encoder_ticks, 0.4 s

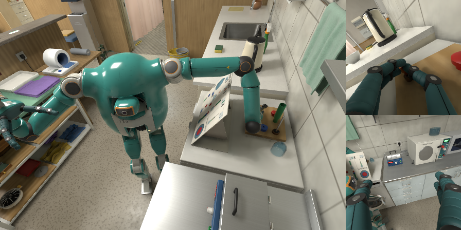R joints 28 55 47 131 -69 93 -87, 330 -278 372, 54 76 -37, 80 -60 -6, 126, tips 0 -75 146, 12 74 147, -12 74 147. L joints 64 94 -114 90 -109 103 43, 81 716 61, -81 56 -18, 57 67 -49, 0, tips 0 8 146, 12 -3 145, -12 -11 147. Torso joints 479. Base. Camera 791 148 777, -71 6 -70, 15 99 -7
2372,2671,2588,3537,1266,3107,1057,126,0,-75,146,12,74,147,-12,74,147,2778,3119,750,3073,806,3222,2533,0,0,8,146,12,-3,145,-12,-11,147,479,0,0,2048

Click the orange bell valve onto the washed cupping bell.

2372,2671,2588,3537,1266,3107,1058,126,0,-75,146,12,74,147,-12,74,147,2774,3113,750,3068,808,3219,2535,0,0,1,142,12,-2,144,-12,-1,142,479,0,0,2048
